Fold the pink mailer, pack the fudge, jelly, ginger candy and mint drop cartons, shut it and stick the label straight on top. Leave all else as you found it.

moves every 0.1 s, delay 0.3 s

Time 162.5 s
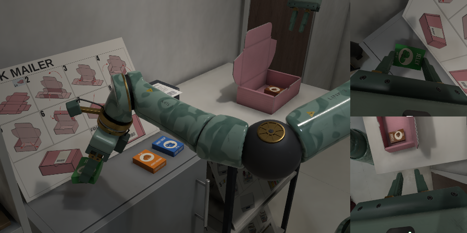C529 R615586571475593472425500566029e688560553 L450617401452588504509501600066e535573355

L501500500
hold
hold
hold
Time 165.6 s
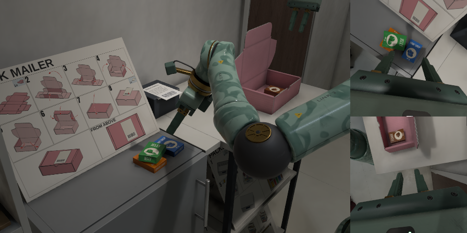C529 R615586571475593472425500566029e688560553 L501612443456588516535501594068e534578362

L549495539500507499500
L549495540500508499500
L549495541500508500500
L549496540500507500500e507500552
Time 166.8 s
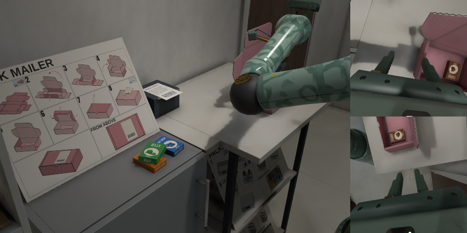C529 R615586571475593472425500566029e688560553 L562609498462588528561501579068e542582422

L525536527
L511550513
L503551503501501500500
L499533499
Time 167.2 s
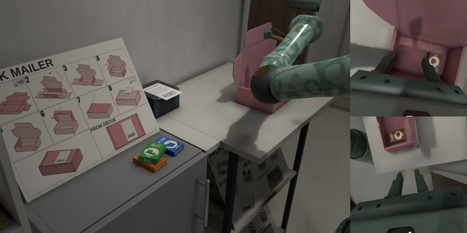C529 R615586571475593472425500566029e688560553 L576613514464588530565501576068e557584439

L499515499
hold
L499502499
hold
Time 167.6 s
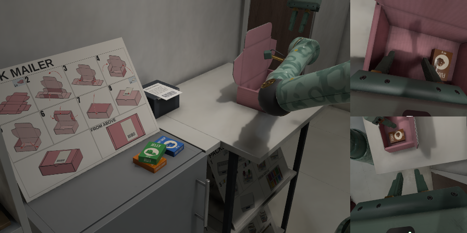C529 R615586571475593472425500566029e688560553 L579631517465588531566500575068e562592438

hold
hold
hold
L500499499
hold
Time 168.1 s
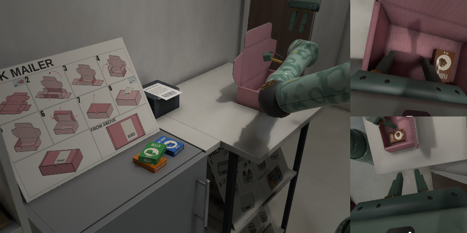C529 R615586571475593472425500566029e688560553 L579632517465588531566500575068e562592437

hold
L501472498500500500497
L500447495500501500496e491480508
L491444485500504500500
L478459472499508500500
L465477461498512500500
L458490455497515500500
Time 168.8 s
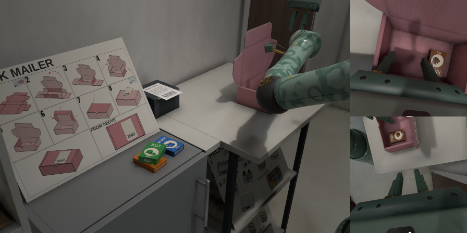C529 R615586571475593472425500566029e688560553 L579625516465588531566500575064e560589439

L455496452497516499500e466507441
L455497452497516499500e473508438
L455498452497515500500e478505436
L454499453498516500500e483502436
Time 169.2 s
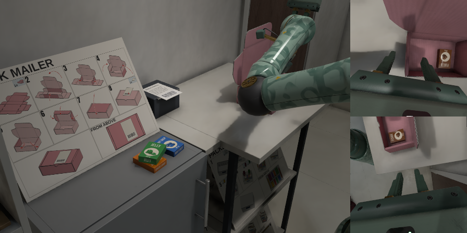C529 R615586571475593472425500566029e688560553 L566610501471589535578501563064e545586424

L453499455498516500500e489500438
L451501457497516500500e494498442
L450502458497516500500e498495447
L450502458498516499500e500493453
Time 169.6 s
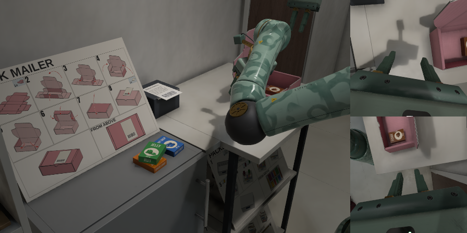C529 R615586571475593472425500566029e688560553 L550609484479590538589502545064e536589398

L450501458498517500500e501491460
L450502459498517500500e502490468
L449502459498517500500e501490475
L451502458497516500500e500490483
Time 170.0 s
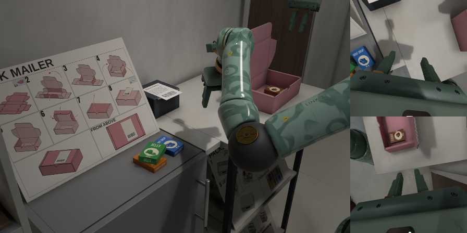C529 R615586571475593472425500566029e688560553 L526610463491592539598502520064e534587375

L450502458497516500500e499491491
L450501459498516500500e497491498
L450501458498517501500e494491506
L454501461498515501500
